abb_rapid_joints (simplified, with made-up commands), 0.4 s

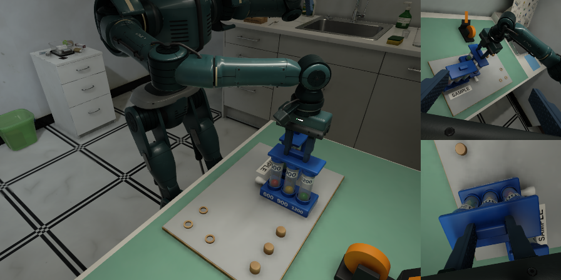R joints 83 13 -84 56 -98 90 126, 591 -95 169, 1 0 -100, -99 -11 -1, 39. L joints 63 69 -20 135 -79 70 41, 372 164 459, 54 -67 -52, -57 -74 36, 110. Torso joints 438. Base. Camera 840 -650 597, -58 59 -56, 71 70 -1
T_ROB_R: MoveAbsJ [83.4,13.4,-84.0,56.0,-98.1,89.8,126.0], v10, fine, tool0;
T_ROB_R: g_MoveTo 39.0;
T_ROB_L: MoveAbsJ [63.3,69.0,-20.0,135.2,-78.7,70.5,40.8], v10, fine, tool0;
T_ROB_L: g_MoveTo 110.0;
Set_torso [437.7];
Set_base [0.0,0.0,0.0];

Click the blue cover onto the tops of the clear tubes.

T_ROB_R: MoveAbsJ [82.0,12.8,-84.4,54.6,-98.7,88.3,125.2], v30, fine, tool0;
T_ROB_R: g_MoveTo 31.1;
T_ROB_L: MoveAbsJ [63.4,68.7,-20.4,134.8,-78.9,70.6,40.7], v10, fine, tool0;
Set_base [-0.1,0.0,0.0];
